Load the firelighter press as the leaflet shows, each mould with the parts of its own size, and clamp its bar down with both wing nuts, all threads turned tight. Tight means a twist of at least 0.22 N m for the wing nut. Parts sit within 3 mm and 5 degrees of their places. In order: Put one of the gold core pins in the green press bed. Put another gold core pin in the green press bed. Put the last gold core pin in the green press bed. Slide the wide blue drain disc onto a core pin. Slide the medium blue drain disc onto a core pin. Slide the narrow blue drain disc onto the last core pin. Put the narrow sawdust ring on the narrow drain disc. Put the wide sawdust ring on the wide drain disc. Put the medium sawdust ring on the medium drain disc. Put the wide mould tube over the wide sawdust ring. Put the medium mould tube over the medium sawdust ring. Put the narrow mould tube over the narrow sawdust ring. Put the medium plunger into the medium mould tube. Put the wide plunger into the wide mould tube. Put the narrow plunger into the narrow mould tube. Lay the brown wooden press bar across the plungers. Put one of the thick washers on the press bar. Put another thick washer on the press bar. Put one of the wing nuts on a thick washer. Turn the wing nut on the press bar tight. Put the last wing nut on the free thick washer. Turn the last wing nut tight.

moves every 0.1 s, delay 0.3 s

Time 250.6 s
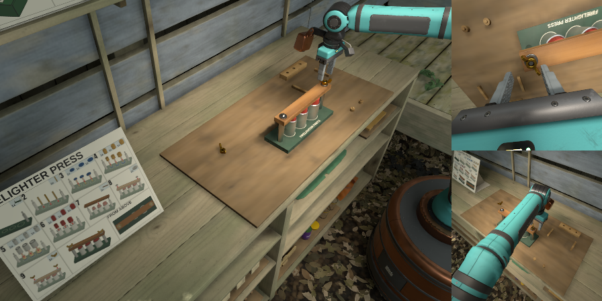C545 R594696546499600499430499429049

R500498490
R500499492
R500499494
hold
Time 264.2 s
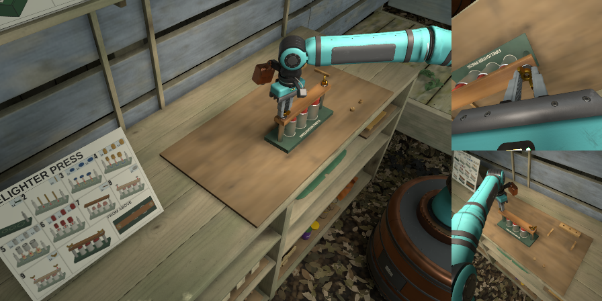C545 R549701494499600499408499461019

R501499501499571499500
R501499501499571499500
R501498501499571499500
R501497501499568499500
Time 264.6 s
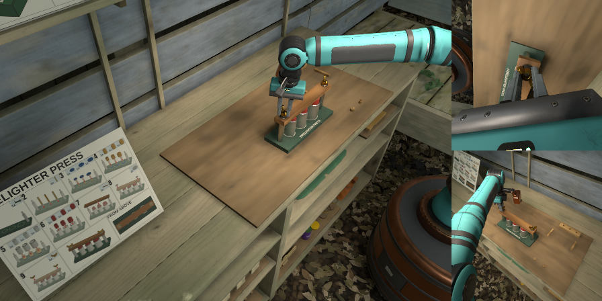C545 R549702494499600499409499541019

R501497501499548499500
R501497501499526499500
hold
R501497501500502500500
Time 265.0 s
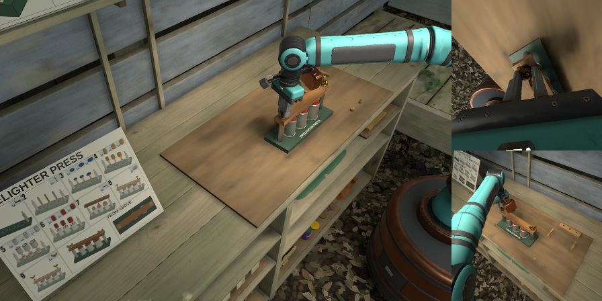C545 R549702494499600500464500593019

hold
hold
R501497501500499500533
hold
hold
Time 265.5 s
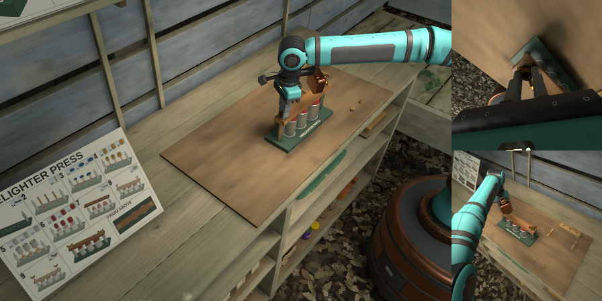C545 R549702494499600499471500596019

hold
R501496500
R502492500
R505489499
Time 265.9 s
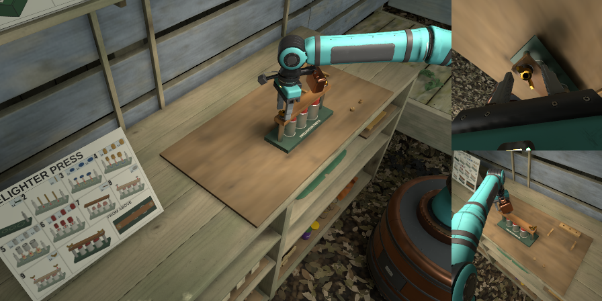C545 R549701495500600499471500596052

R511490497
R517493493
R521497488
R520498482
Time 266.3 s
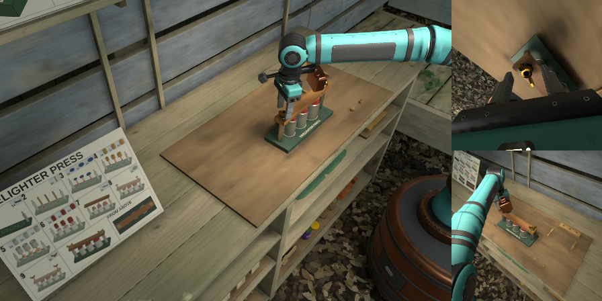C545 R550699494499600499470500596052

R514499478
R506499476500497500500
R498499477500490500500
R490499482500484500500
